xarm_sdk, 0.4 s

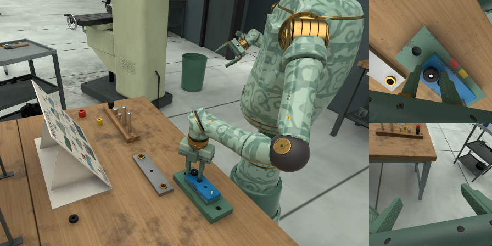R 272 -483 238, 74 36 -57, 62 -70 37, 110. L 269 311 69, -1 0 -100, -98 19 1, 34. Base. Camera 200 1022 699, 14 -84 -52, -97 -21 8
right.set_servo_cartesian([271.7, -483.1, 238.2, 146.8, -47.3, 67.2])
right.set_gripper_position(850)
left.set_servo_cartesian([268.7, 311.5, 69.0, 179.5, -0.1, -100.9])
left.set_gripper_position(263)
base.move(0.0, 0.0, 0.0)

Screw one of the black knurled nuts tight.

right.set_servo_cartesian([271.8, -482.9, 238.2, 146.9, -47.4, 67.2])
left.set_servo_cartesian([268.8, 311.5, 69.6, 179.5, -0.1, -119.0])
left.set_gripper_position(178)
base.move(-0.1, 0.1, 0.0)
